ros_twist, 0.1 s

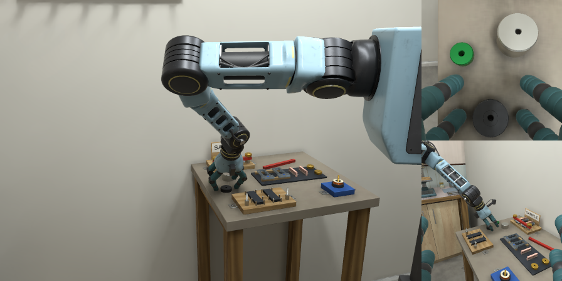R 337 -80 317, 7 100 -7, 100 -7 0, 112, tips 19 -66 131, 19 66 131, -19 66 131, -19 -66 131. L 374 470 24, 46 16 -87, 33 -94 0, 50, tips 19 33 131, 19 -33 131, -19 -33 131, -19 32 131. Base. Camera -623 359 468, 94 15 -29, 15 -99 -2

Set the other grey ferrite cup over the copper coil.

right_twist: {linear: {x: 0.000, y: 0.000, z: 0.000}, angular: {x: 0.00, y: 0.00, z: 0.00}}
right_gripper: {position: 0.112}
right_thumb: {thumb_x: 0.000, thumb_y: 0.000, thumb_z: 0.000}
right_index: {index_x: 0.000, index_y: 0.000, index_z: 0.000}
right_middle: {middle_x: 0.000, middle_y: 0.000, middle_z: 0.000}
right_ring: {ring_x: 0.000, ring_y: 0.000, ring_z: 0.000}
left_twist: {linear: {x: 0.000, y: 0.000, z: 0.000}, angular: {x: 0.00, y: 0.00, z: 0.00}}
left_gripper: {position: 0.040}
left_thumb: {thumb_x: 0.000, thumb_y: 0.000, thumb_z: 0.000}
left_index: {index_x: 0.000, index_y: 0.000, index_z: 0.000}
left_middle: {middle_x: 0.000, middle_y: 0.039, middle_z: 0.000}
left_ring: {ring_x: 0.000, ring_y: 0.000, ring_z: 0.000}
cmd_vel: {linear: {x: 0.000, y: 0.000}, angular: {z: 0.00}}
